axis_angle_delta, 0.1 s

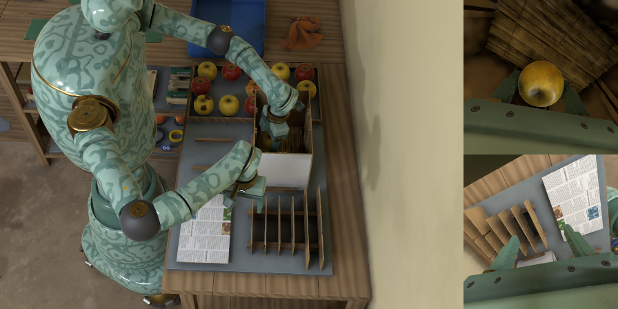R 449 -318 203, -1 1 -100, -99 17 1, 78. L 520 1 92, -15 0 -99, 34 -94 -5, 70. Base. Camera 483 -1120 1454, -5 61 -79, 100 5 -2

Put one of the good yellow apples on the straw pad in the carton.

right position: 0.0 0.0 0.0
left position: -0.4 0.0 -2.2; rotation: -0.20 -0.96 0.19 0.2; gripper: 6.7
